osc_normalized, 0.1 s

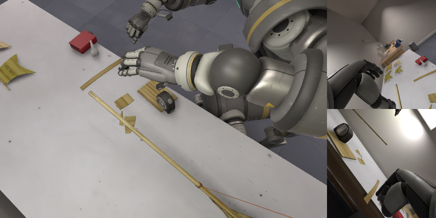R 591 -125 810, 45 26 -86, 50 72 48, 0, tips 18 37 67, 14 40 105, 5 37 62, -9 33 56, -19 33 50. L 572 272 1092, 38 -26 -89, -74 50 -45, 66, tips 12 0 104, 18 -79 105, 4 -78 106, -11 -79 102, -23 -80 90. Camera 578 566 1466, -8 -48 -87, -99 14 1

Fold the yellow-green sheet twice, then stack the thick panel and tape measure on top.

[-0.019, -0.011, -0.016, 0.092, -0.045, -0.041, 1.00, 0.000, 0.000, 0.000, 0.000, 0.000, 0.000, 0.000, 0.000, 0.000, 0.000, 0.000, 0.000, 0.000, 0.000, 0.000, 0.000, 0.000, 0.000, 0.000, 0.000, 0.000, -0.64, 0.000, 0.000, 0.000, 0.000, 0.000, 0.000, 0.000, 0.000, 0.000, 0.000, 0.000, 0.000, 0.000, 0.000, 0.000]
